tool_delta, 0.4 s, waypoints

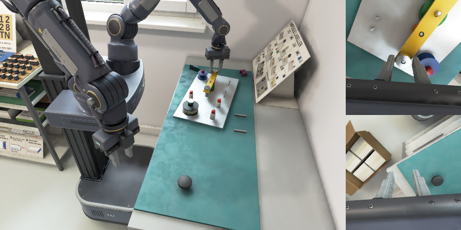R -140 524 424, 0 100 0, 62 0 79, 35. L 216 637 1084, 0 100 0, -99 0 -13, 34. Base. Camera 714, 0 66 75, 100 0 0

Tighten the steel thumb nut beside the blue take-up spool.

R500500500500500501500 L500500500499500393500 B500500500
